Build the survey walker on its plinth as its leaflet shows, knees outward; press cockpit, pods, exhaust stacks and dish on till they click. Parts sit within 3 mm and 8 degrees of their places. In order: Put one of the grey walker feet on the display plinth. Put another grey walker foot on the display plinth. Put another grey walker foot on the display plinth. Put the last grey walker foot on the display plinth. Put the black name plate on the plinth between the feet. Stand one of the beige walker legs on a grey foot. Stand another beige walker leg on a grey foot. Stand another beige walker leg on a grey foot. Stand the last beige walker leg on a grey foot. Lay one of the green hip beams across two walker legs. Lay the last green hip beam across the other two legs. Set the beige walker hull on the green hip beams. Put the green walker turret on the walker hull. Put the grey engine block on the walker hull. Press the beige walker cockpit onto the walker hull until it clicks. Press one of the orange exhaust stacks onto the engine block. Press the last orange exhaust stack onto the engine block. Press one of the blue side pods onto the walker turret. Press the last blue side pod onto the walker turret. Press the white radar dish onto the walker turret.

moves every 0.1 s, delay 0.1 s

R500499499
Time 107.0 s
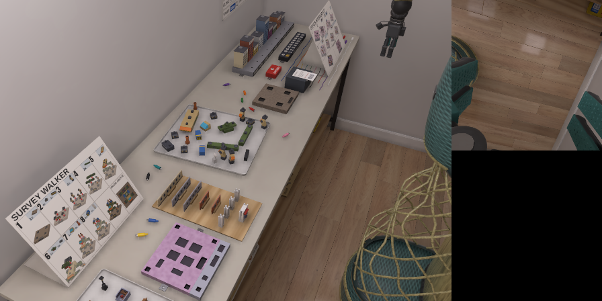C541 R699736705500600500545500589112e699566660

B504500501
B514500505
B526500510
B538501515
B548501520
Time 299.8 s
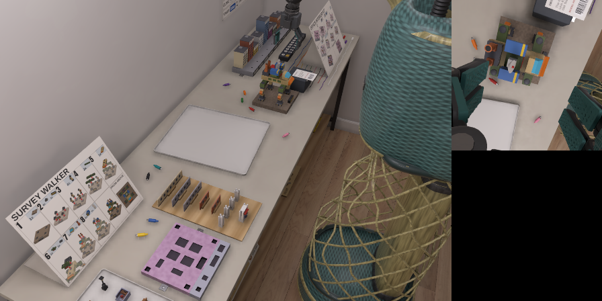C541 R573715685498600501590503456099e620552656

R508492492
R502498498
hold
hold
hold
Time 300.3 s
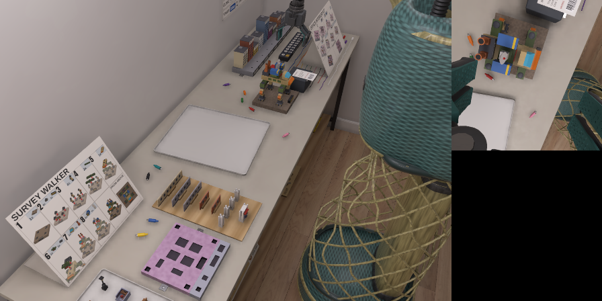C541 R576712682498600501589502455112e625548652

hold
hold
hold
hold
hold
hold
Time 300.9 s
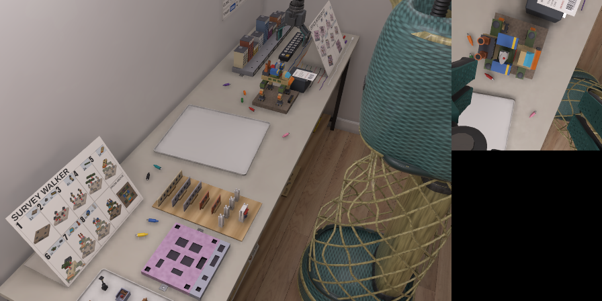C541 R576712682498600501590502455112e625548652

hold
hold
hold
hold
hold
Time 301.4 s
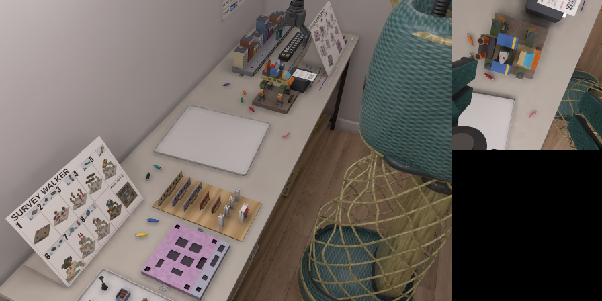C541 R576712682498600501590502455112e625548652

done
